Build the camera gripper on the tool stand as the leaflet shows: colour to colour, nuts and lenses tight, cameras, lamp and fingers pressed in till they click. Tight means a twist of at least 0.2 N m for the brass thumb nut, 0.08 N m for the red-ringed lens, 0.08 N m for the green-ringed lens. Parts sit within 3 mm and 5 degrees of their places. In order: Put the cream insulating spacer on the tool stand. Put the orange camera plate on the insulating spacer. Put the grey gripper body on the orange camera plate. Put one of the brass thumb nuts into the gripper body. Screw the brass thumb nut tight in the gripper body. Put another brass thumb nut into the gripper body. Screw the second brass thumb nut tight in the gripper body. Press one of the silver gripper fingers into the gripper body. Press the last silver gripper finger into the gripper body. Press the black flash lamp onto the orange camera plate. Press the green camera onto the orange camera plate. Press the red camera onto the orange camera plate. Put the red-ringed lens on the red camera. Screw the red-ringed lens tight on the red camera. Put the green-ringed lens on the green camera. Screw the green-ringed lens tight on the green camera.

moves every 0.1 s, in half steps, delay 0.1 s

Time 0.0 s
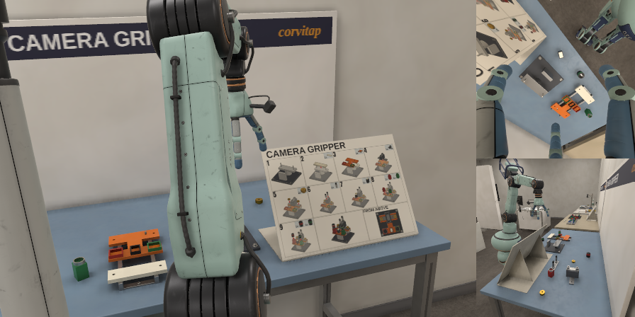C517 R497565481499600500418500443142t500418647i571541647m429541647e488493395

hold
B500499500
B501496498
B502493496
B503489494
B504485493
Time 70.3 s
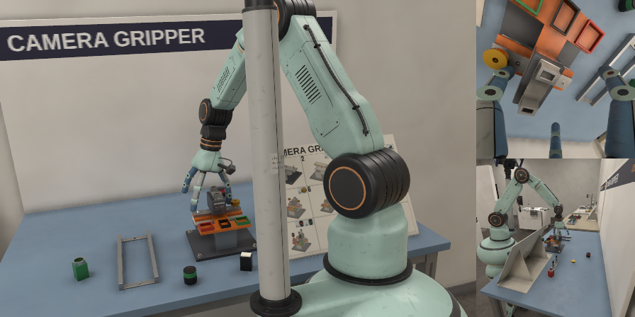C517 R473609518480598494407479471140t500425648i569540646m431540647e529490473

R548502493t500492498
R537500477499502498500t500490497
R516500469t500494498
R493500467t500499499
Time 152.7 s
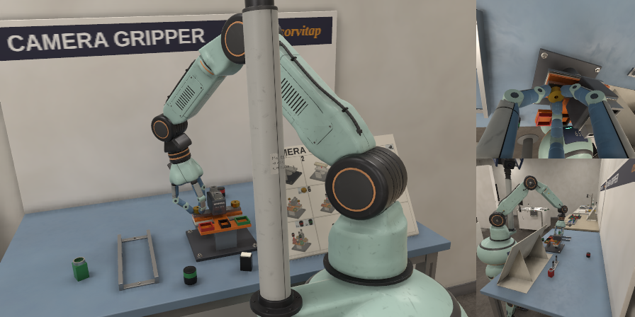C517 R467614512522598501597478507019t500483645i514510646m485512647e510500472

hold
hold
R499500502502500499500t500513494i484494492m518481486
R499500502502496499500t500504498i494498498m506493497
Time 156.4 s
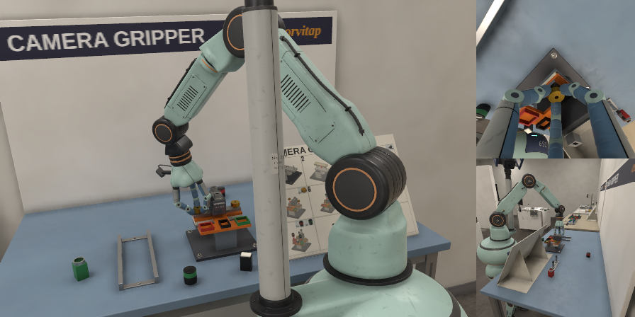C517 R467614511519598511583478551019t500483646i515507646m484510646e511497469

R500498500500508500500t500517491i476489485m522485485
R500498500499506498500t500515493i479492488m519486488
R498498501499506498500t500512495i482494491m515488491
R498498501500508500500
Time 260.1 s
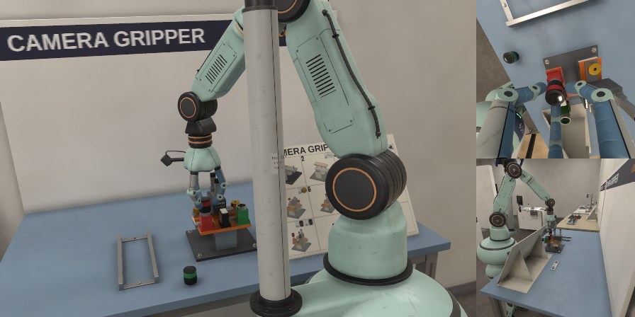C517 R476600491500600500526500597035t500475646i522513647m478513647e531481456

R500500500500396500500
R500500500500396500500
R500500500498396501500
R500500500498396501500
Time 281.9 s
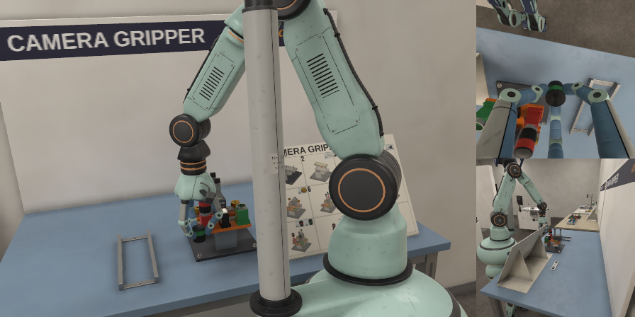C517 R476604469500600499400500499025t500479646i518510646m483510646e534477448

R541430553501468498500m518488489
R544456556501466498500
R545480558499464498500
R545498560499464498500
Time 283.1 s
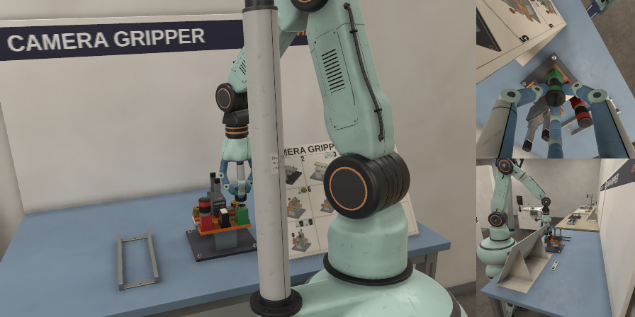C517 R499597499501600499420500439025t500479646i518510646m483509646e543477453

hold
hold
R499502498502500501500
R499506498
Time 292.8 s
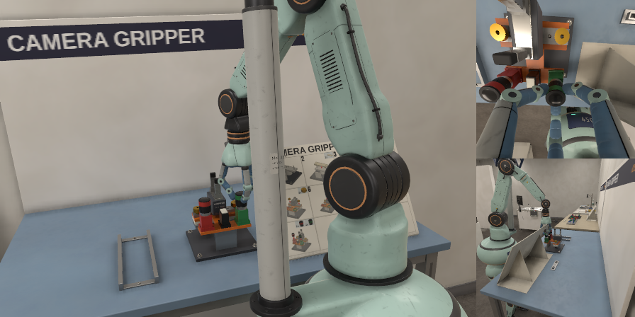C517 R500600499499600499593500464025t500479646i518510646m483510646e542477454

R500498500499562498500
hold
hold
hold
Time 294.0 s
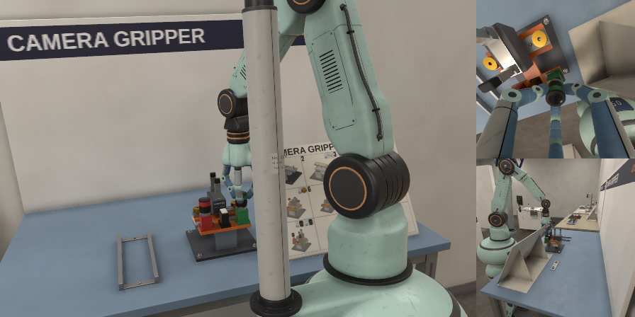C517 R499600499500600499582499443026t500479647i518511647m482510647e542477454

R500498500500458500500t500496500i504502500m497502500
R500498500501432502500
R500500500501408502500
R502500499500398500500m498501500
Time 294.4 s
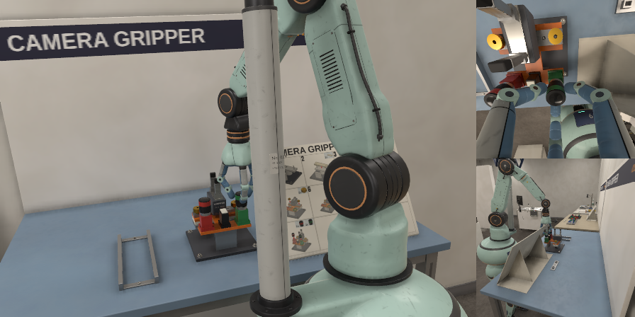C517 R499600499499600500599500489033t500475647i522513647m479512647e542477454

R500500500500396500500
R500500500498394501500t500499500
R500500500498398501500
R500500500500396500500
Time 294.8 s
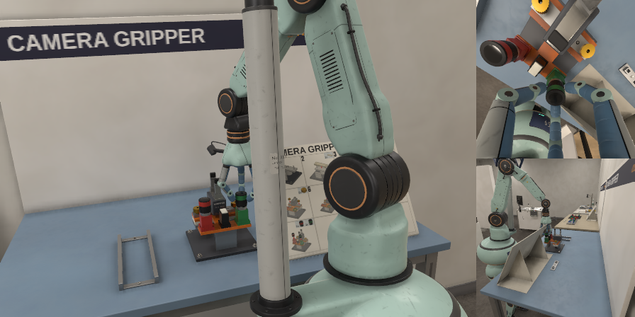C517 R500600499500600499578501562035t500474647i522513647m477513647e542477454

R500500500500396500500
R500500500500398500500
R500500500500396500500
R500500500498396501500
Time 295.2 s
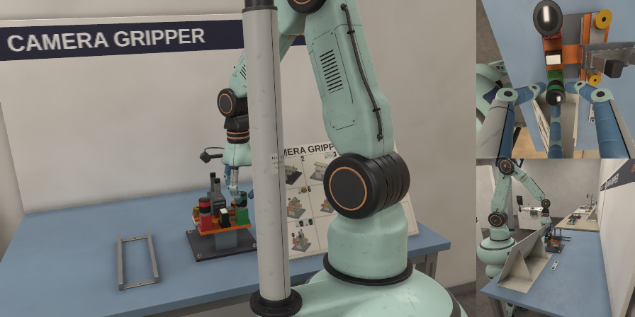C517 R500600499500600500511500599035t500474647i522513647m477513647e542477454

R500500500498396501500
R500500500500398500500
R500500500500398500500
R500500500498394501500
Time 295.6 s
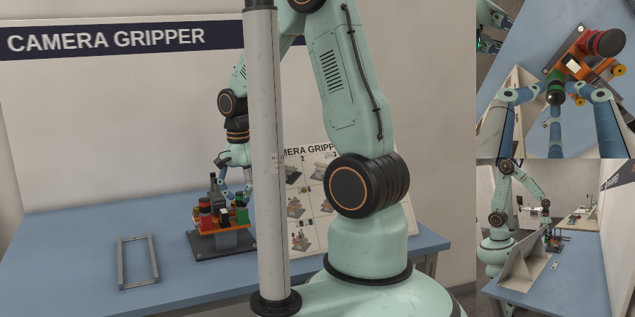C517 R500600499500600500438500578035t500474647i522513647m477513647e542477454

R500500500498394501500
R500500500500396500500
R500500500501396502500
R500500500500396500500
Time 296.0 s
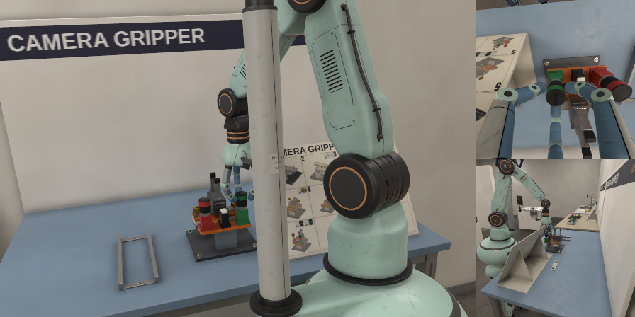C517 R500600499500600500401500510035t500474647i522513647m477513647e542477454

R500500500500396500500
R500500500500396500500
R500500500500402500500
R500500500500438500500
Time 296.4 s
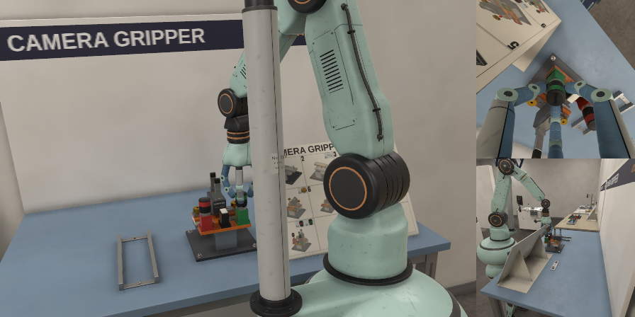C517 R500600499500600500421500438035t500474647i522513647m477513647e542477454

hold
hold
hold
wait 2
R500502500
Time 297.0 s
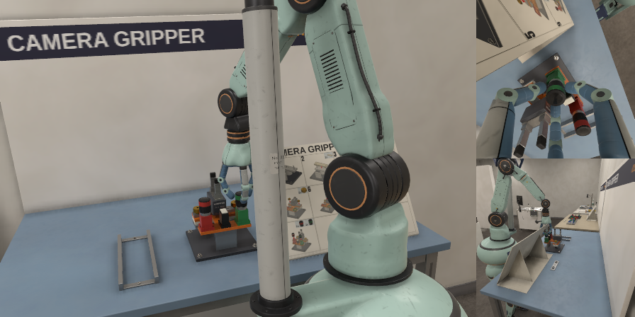C517 R500600499500600500427500431035t500474647i522513647m477513647e542477454

hold
hold
hold
R500500500500504500500t500505500i496497500m505497500
R500500500500510500500
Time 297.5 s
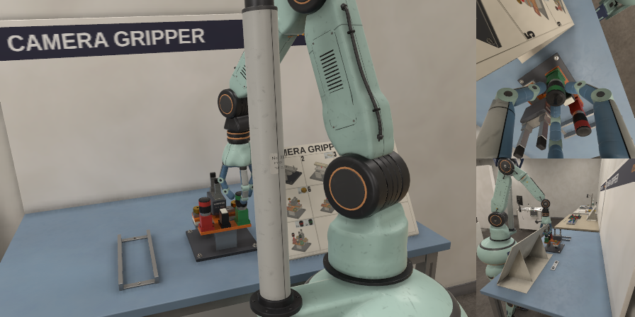C517 R500600499500600500427500432035t500474647i522513647m477513647e542477454

R500500500500524500500t500505500i496498500m505497500
R500500500500542500500t500505500
R500500500500568500500t500506498i492496497m508495496
R500500500500592500500t500511494i484492492m516491491
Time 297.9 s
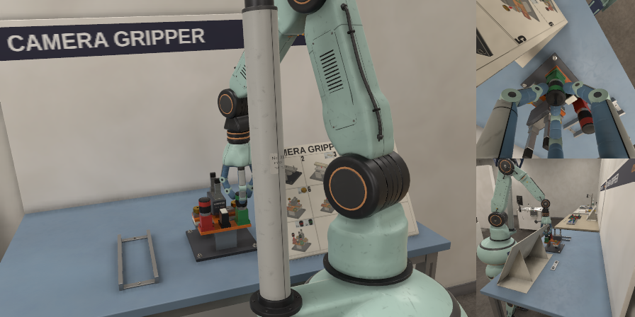C517 R500600499500600500413500451028t500479647i520511647m481511648e542477454

R499502498500602500500t500516492i478488488m522487487
R500500500500604500500i479489488m521488488
R500498500500604500500t500515493m520488488
R500500500500606500500i480490489
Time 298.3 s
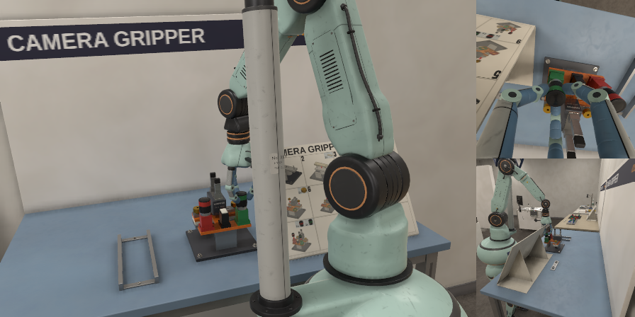C517 R500600499500600500403500526025t500480646i518510646m482510646e542477454

R500500500500602500500
R500498500500604500500
R500498500500604500500
R500498500500602500500
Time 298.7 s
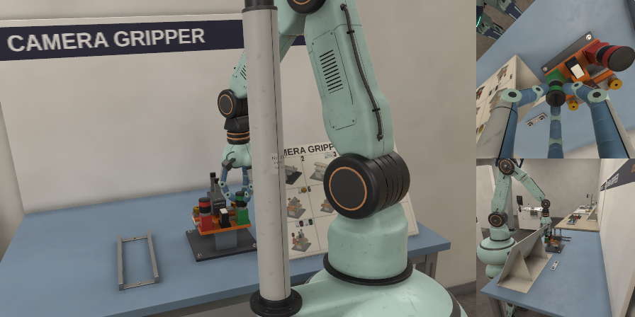C517 R500600499500600499450500587025t500480646i518510646m482510646e542477454

R500498500500606500500
R500498500499606498500
R500498500499604498500
R500498500502602499500
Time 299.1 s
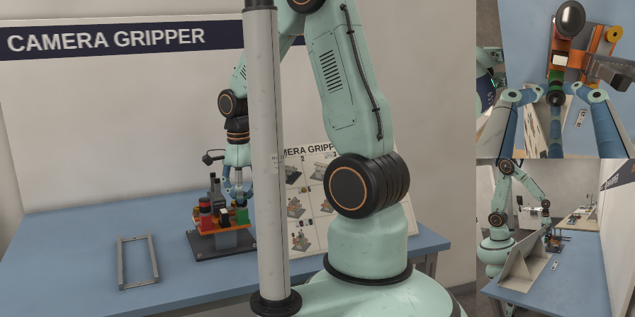C517 R499600499500600499527501596025t500480646i518510646m482510646e542477454

R500498500502602499500
R500498500500604500500
R500498500500604500500
R500498500502604499500
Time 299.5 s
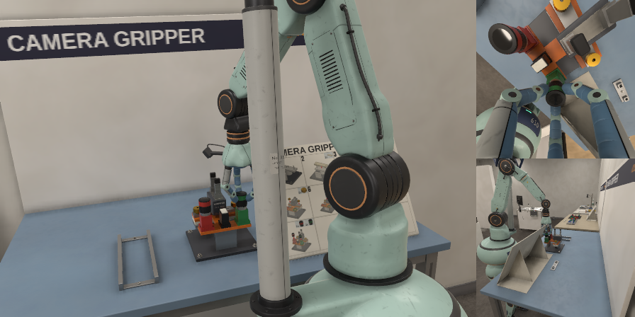C517 R499600499500600499586501550025t500480646i518510646m482510646e542477454

R500498500502604499500
R500498500500604500500
R500498500500604500500
R500498500499596498500
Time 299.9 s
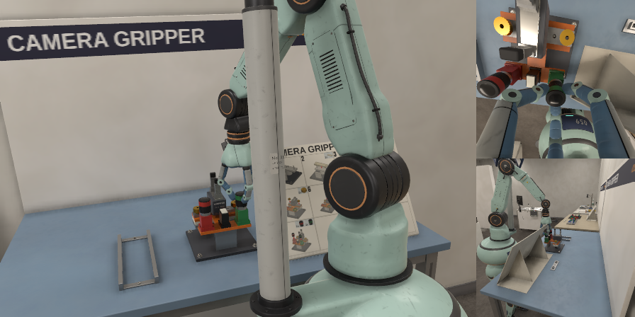C517 R499601499499600499596500473025t500480646i518510646m482510646e542477454

R500498500499560498500
hold
R500498500500504500500
hold
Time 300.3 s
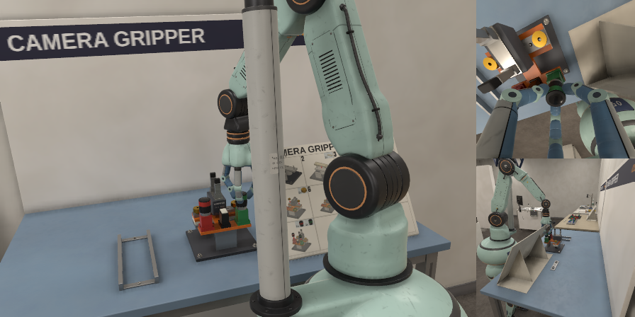C517 R499601499500600499581499441025t500480646i518510646m482510646e542477454

Rt500511495i484493492m515491492
R500498500500496500500t500504499i494497498m505497498
R500498500500488500500t500499500i501500500m499500500
R500500500500474500500t500497500i503501500m498502500
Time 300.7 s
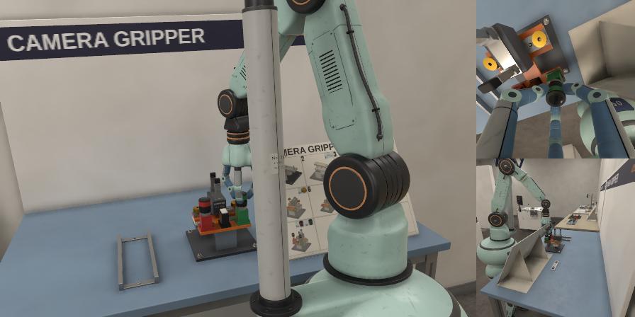C517 R499600499500600499582500442026t500479646i518510647m481510647e542477454

R499500498500458500500t500496500i503501500m497502500
R499500498500432500500
R502500499500408500500t500499500m499501500
R502500499498398501500i501501500m499501500
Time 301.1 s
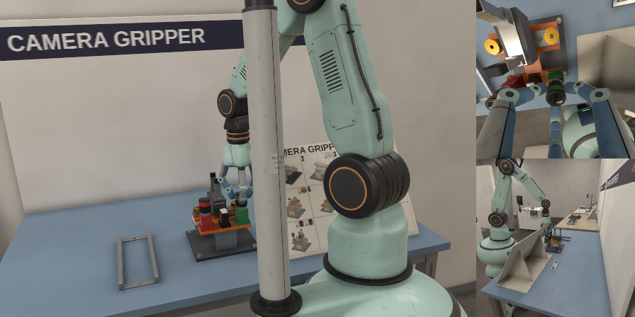C517 R499600499500600499598500480033t500475647i521511647m478512647e542477454

R500500500498396501500t500499500
R498500501499394502500
R500500500501396502500
R501500502500396500500
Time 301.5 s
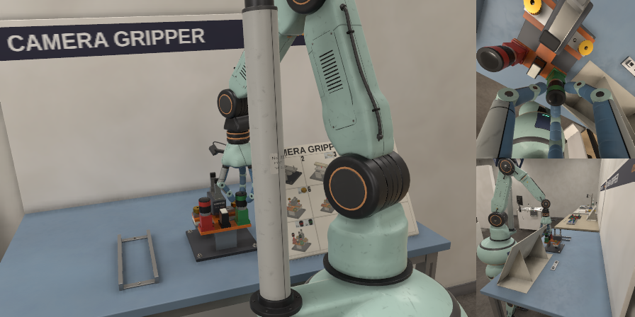C517 R499600499500600499583501555035t500474647i522512647m478513647e542477454

R500500500500396500500
R500500500498396501500
R500500500498396501500
R500500500500398500500
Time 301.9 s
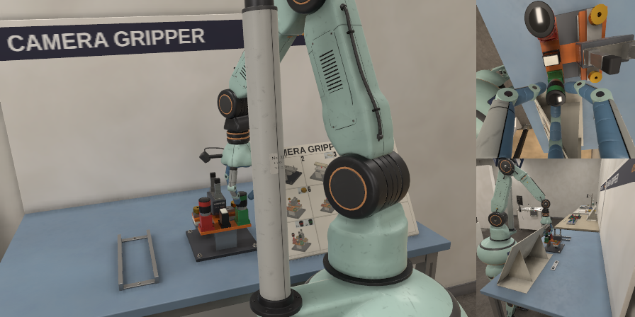C517 R500600499500600499520501598035t500474647i522512647m478513647e542477454

R500500500500396500500
R500500500500396500500
R500500500498396501500
R500500500498396501500
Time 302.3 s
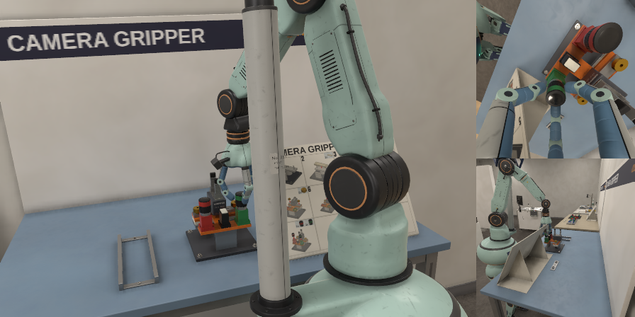C517 R500600499500600500445501583035t500474647i522512647m478513647e542477454

R500500500500396500500
R500500500501396502500
R500500500500396500500
R500500500500394500500
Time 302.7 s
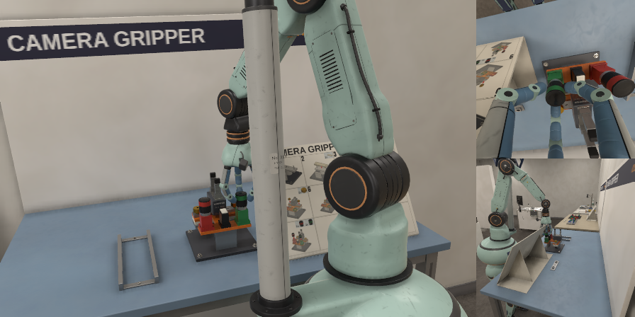C517 R500600499500600500402500520035t500474647i522512647m478513647e542477454

R500500500498396501500
R500500500498396501500
R500500500500404500500
R500500500500442500500
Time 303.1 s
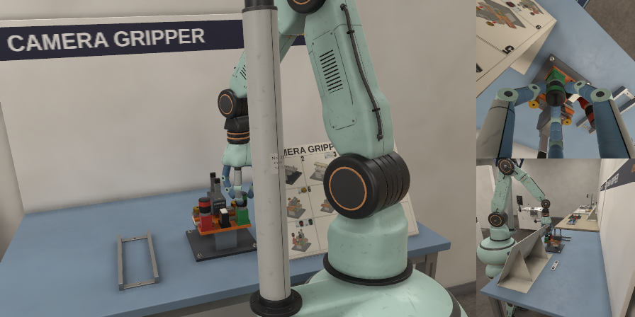C517 R499600499500600499417499445035t500474647i522512647m478513647e542477454

R500500500500478500500
hold
hold
R500500500500504500500t500505500i495498500m505497500
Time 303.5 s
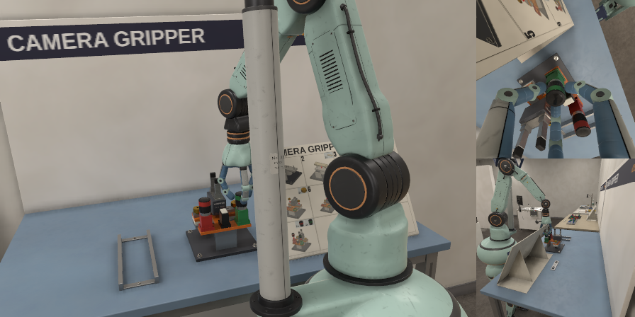C517 R500600499500600499428500431035t500474647i522512647m478513647e542477454

R500500500500510500500
R500500500500526500500t500505500i495498500m505497500
R500500500500544500500t500501500i499500500
R500500500500568500500t500506497i492495496m508495496
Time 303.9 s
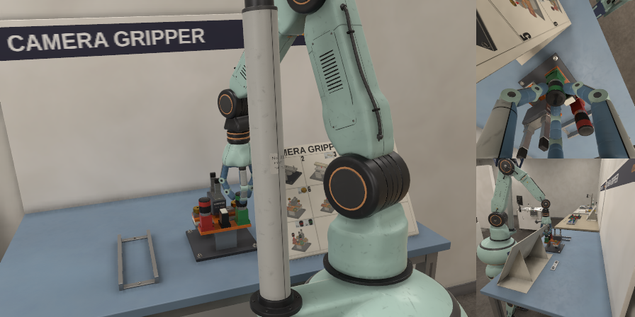C517 R500600499500600499419500442028t500478647i519511647m481511647e542477454

R500500500502590499500t500512494i484491491m516491491
R500500500502602499500t500517492i478488487m521487487
R500500500500606500500i479489488
R500498500500604500500
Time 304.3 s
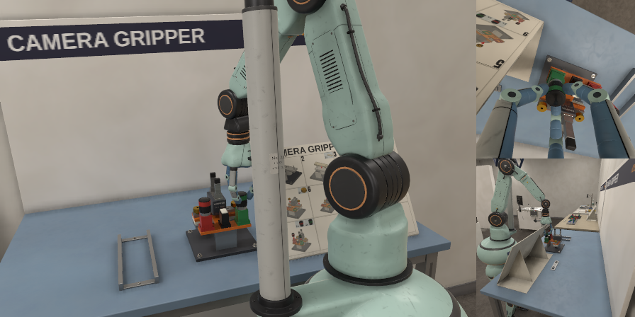C517 R499601499500600500400500506025t500479646i518510646m483511646e542477454

R500498500500604500500t500515493
R500498500500604500500
R500498500500604500500
R500498500500604500500
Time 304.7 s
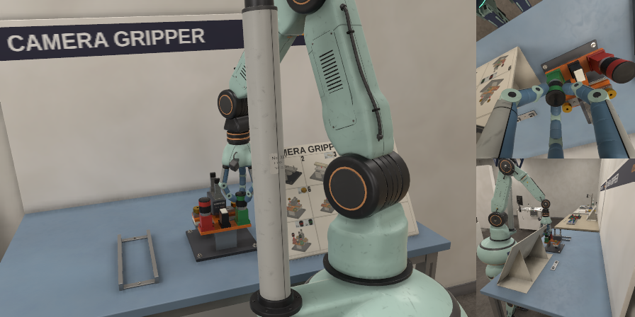C517 R499601499500600500434500575025t500480646i518510646m483510646e542477454

R500498500500604500500
R500498500500604500500
R500498500500606500500
R500498500502604499500
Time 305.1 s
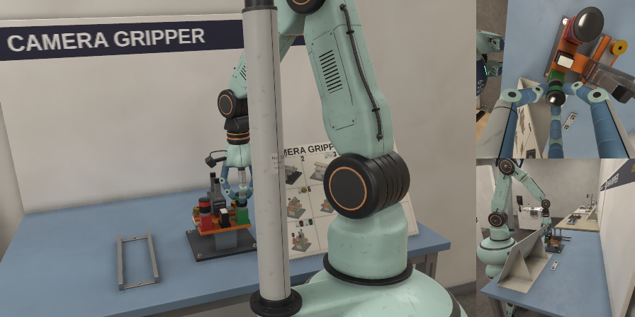C517 R499601499500600499507501600025t500480646i518510646m483510646e542477454

R500498500501604498500
R500498500500604500500
R500498500500604500500
R500498500500606500500
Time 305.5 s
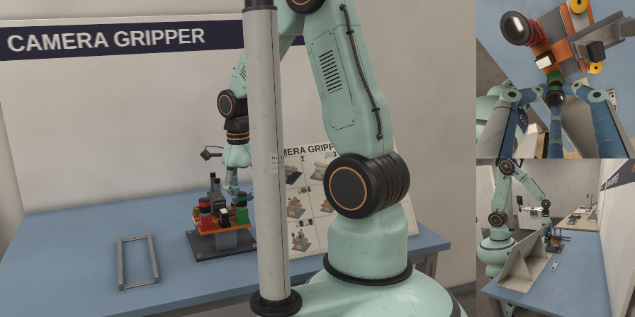C517 R499601499500600499576501565025t500480646i518510646m482510646e542477454

R500498500500604500500
R500498500502602499500
R500498500501604498500
R500498500499606498500i480490489m519487488
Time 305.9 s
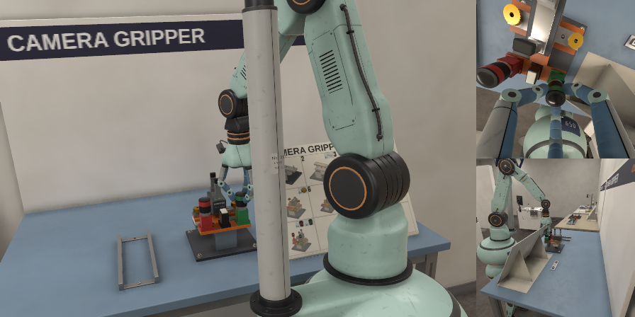C517 R499601499500600499600500492025t500480646i518510646m482510646e542477454

R500498500500596500500
R500498500500560500500
R500498500500520500500
hold
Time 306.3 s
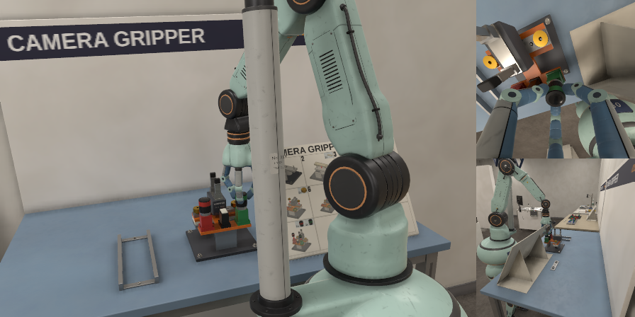C517 R500601499500600499580500440025t500480646i518510646m482510646e542477454

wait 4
R500496500
hold
hold
R500496500500496500500t500508497i489495495m510493495
R500496500500490500500t500499500i499500500m501500500
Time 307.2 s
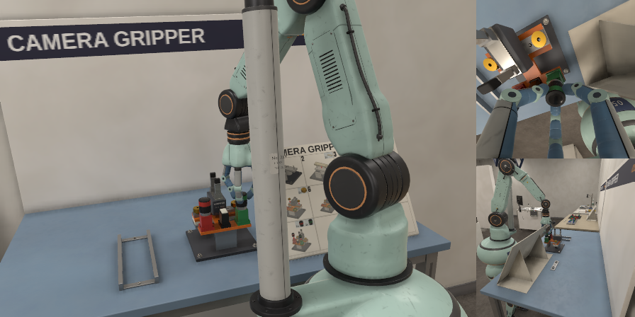C517 R500601499500600499581500441025t500479646i518510646m482510646e542477454

R500498500500476500500t500498500i502501500m498501500
R500498500500458500500t500496500i504501500m497502500
R499498498500432500500
R500500500500408500500
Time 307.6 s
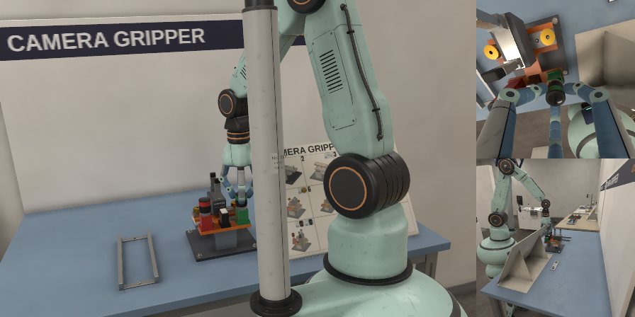C517 R499600499500600499595500470032t500476646i521512646m479512647e542477454

R500500500500398500500i501501500
R500500500498396501500i501501500m499501500
R500500500498396501500t500499500
R500500500500398500500
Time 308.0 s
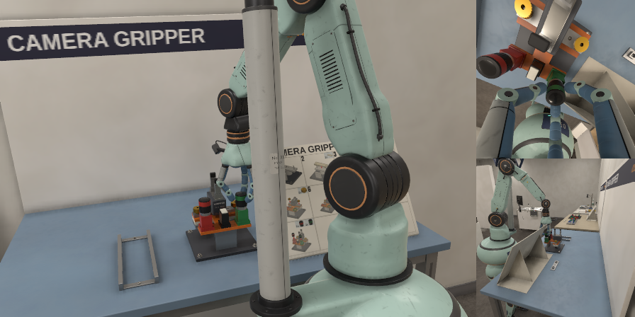C517 R500600499500600499589500545035t500475646i522513646m478513647e542477454

R500500500501396502500
R500500500499396502500
R500500500500398500500
R500500500500396500500
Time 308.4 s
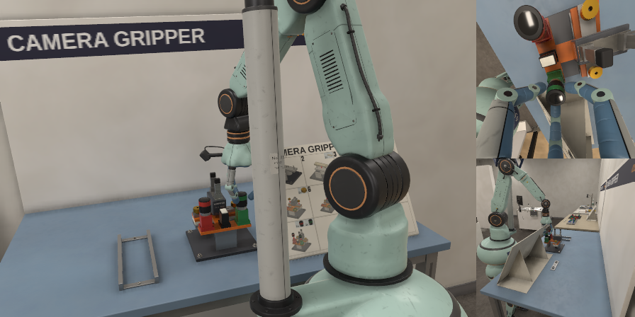C517 R500600499500600499531501595035t500474646i522513646m478513647e542477454

R500500500500398500500
R500500500500398500500
R500500500498396501500
R500500500498398501500
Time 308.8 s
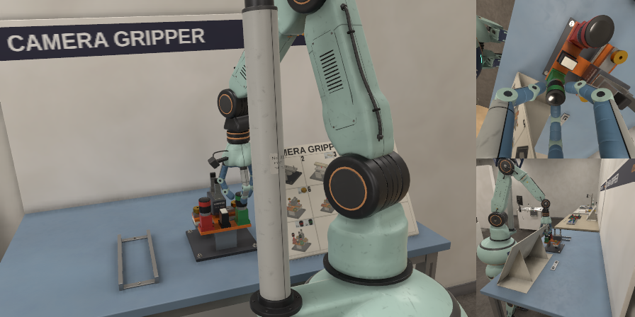C517 R500600499500600499455501589035t500474646i522513646m478513647e542477454

R500500500500398500500
R500500500500396500500
R500500500500398500500
R500500500500396500500
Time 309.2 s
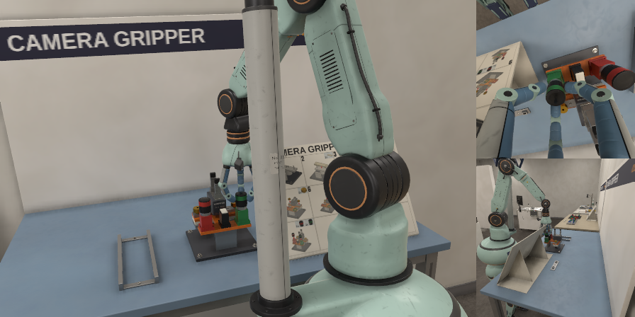C517 R500600499500600500405500532035t500474646i522513646m478513647e542477454

R500500500500396500500
R500500500498396501500
R500500500498398501500
R500500500500404500500
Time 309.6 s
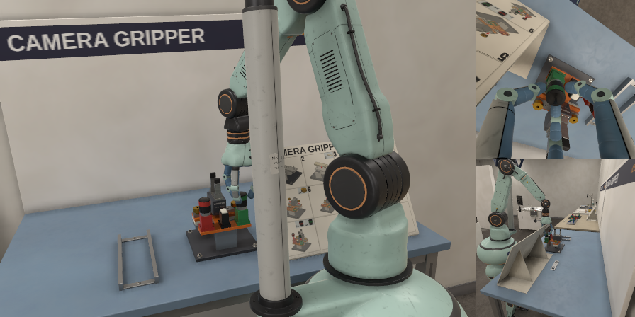C517 R500600499500600499410500456035t500474646i522513646m478513647e542477454

R500500500500438500500
hold
hold
hold
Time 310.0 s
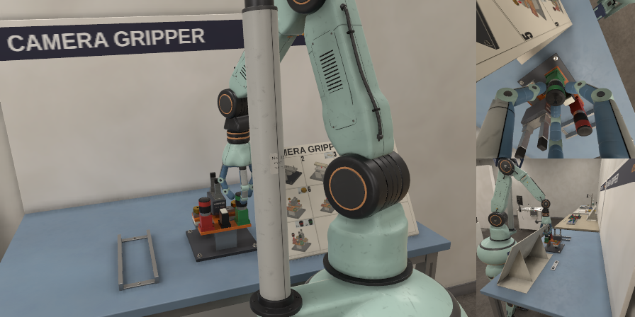C517 R500600499500600499425500433035t500474646i522513646m478513647e542477454

hold
hold
R500502500
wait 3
R500500500500504500500t500504500i496498500m505497500
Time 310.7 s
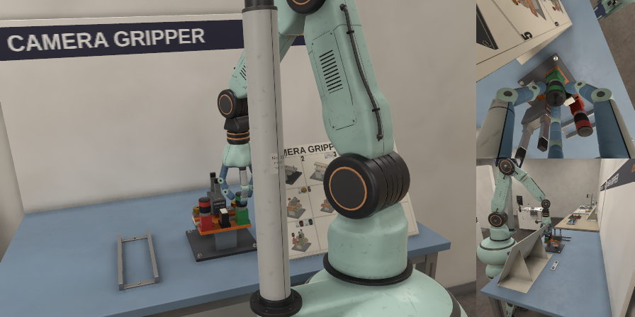C517 R500601499500600499425500434035t500474646i522513646m478513647e542477454

R500500500500510500500
R500500500500524500500t500504500i496498500
R500500500500542500500t500504500i496498500
R500500500502568499500t500502499i497498499m504497498
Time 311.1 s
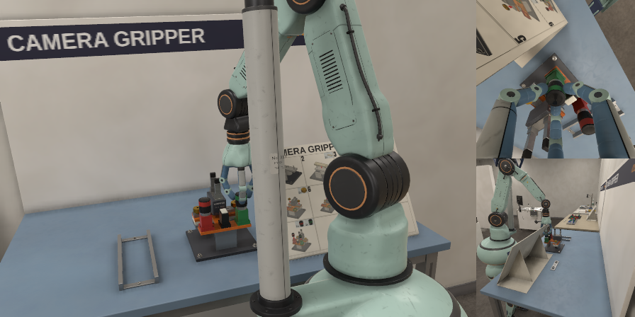C517 R499601499500600499414500449028t500478647i519511647m481511647e542477454

R500500500502592499500t500508497i489494495m512492494
R500500500500600500500t500513494i482490490m519488489
R500500500500602500500t500516492i479489488m521487487
R500500500500602500500t500515493i480490489m520488488
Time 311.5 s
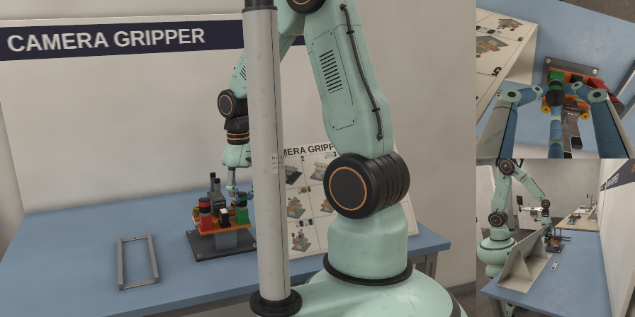C517 R499601499500600500402500519025t500479646i518510646m483510646e542477454

R500500500500602500500
R500498500500604500500
R500498500500604500500
R500500500500604500500
